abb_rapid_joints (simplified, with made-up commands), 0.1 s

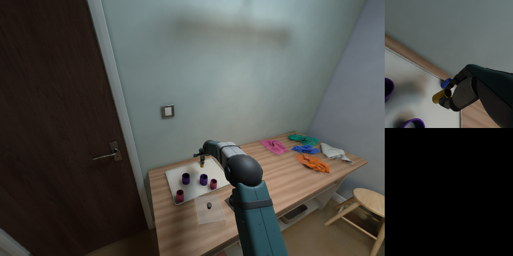R joints -10 42 77 22 0, 750 139 915, 3 0 -100, 98 18 3, 11, tips 15 28 124, 15 64 125, 7 44 66. Torso joints 547. Base. Camera 32 177 1530, 90 4 -44, 4 -100 0
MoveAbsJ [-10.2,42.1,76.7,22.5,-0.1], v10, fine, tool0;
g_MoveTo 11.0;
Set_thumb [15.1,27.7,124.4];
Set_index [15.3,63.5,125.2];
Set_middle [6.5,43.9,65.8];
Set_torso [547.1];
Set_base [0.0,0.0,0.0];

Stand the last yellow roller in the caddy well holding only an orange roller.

MoveAbsJ [-7.1,35.9,85.9,19.9,-0.1], v400, fine, tool0;
g_MoveTo 0.0;
Set_thumb [16.1,35.0,122.2];
Set_index [16.2,56.5,123.3];
Set_middle [6.5,44.6,64.6];
Set_base [-0.1,0.0,0.0];
